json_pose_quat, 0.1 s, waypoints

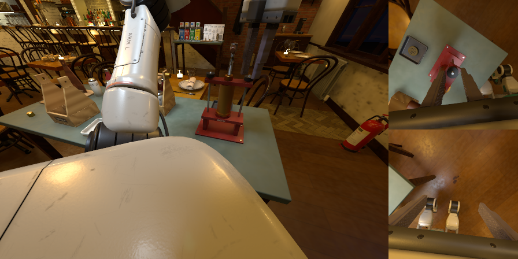R 434 -76 243, 0 0 -100, 0 -100 0, 128. L 405 417 252, 0 0 -100, 8 -100 0, 38. Base. Head 70 40. Camera 99 80 375, 26 72 -64, 94 -34 0
{"right": {"position": [0.434, -0.076, 0.243], "rotation": [0.000, 1.000, 0.000, 0.000], "gripper": 0.128}, "left": {"position": [0.405, 0.417, 0.252], "rotation": [0.001, 0.999, 0.038, -0.002], "gripper": 0.038}, "base": [0.000, 0.000, 0.000], "head": [1.224, 0.699]}

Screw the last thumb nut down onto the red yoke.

{"right": {"position": [0.434, -0.077, 0.243]}, "left": {"position": [0.397, 0.392, 0.280], "rotation": [0.002, 0.988, 0.152, -0.001], "gripper": 0.044}, "head": [1.209, 0.696]}
